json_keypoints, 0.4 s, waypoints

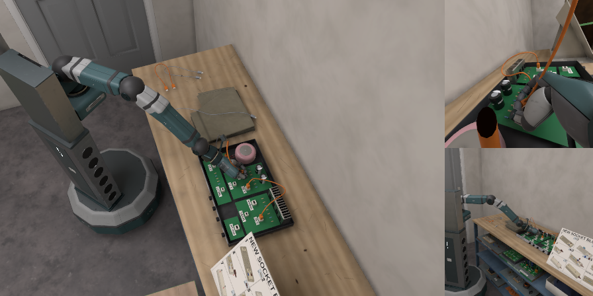R 189 -817 39, 59 -50 -63, -62 -78 4, 0, tips 18 37 105, 20 52 104, 7 45 63. Base. Camera -528 -1149 1410, 47 30 -83, 54 -84 0
{"arm": {"points": [118.3, -756.9, 114.5, 195.5, -809.5, 38.6, 183.1, -825.2, 39.4], "thumb": [18.4, 36.7, 105.1], "index": [19.6, 51.9, 104.5], "middle": [6.7, 45.0, 63.0]}, "base": [0.0, 0.0, 0.000]}

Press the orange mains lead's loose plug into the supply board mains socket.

{"arm": {"points": [112.1, -750.9, 127.8, 188.7, -804.3, 51.8, 176.1, -819.9, 52.6], "thumb": [18.8, 47.8, 99.6], "index": [20.8, 43.3, 101.1], "middle": [6.7, 45.0, 62.0]}, "base": [-0.1, 0.0, 0.001]}
